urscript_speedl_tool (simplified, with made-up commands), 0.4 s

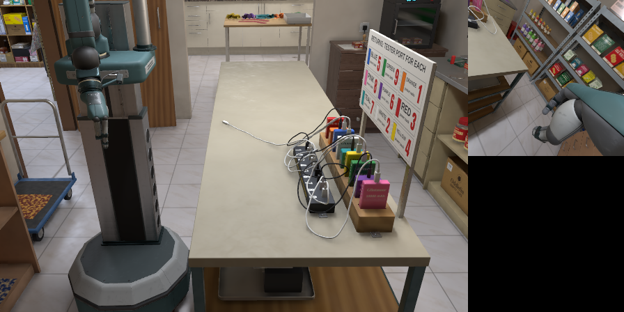R -372 453 999, 0 100 0, 31 0 -95, 17, tips 15 25 124, 15 69 125, 7 43 74. Base. Camera 639, -1 45 89, 100 1 0

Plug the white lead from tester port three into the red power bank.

speedl(in_tool([0.000, 0.000, 0.000, 0.00, 0.00, 0.00]), a=5)
rq_move(210)
set_thumb([0.000, 0.000, 0.000])
set_index([0.000, 0.000, 0.000])
set_middle([0.000, 0.000, 0.000])
set_base([-0.096, 0.000, 0.008])
